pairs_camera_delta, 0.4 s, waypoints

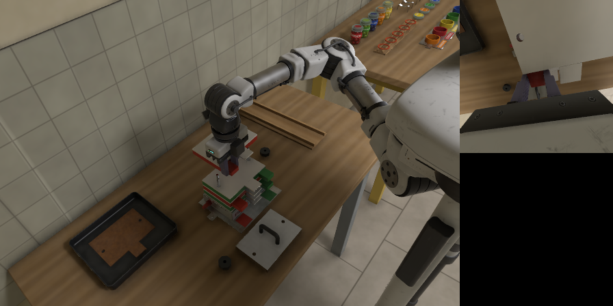R 0 37 927, 7 69 72, 66 -58 48, 29. Base. Camera 856, -7 -71 -70

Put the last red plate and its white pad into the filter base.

position x=+19 y=+31 z=-35 rotation rx=+0.4 ry=+0.2 rz=-0.2 grip=-29 | base forward=+0 left=+0 turn_left=+0.0
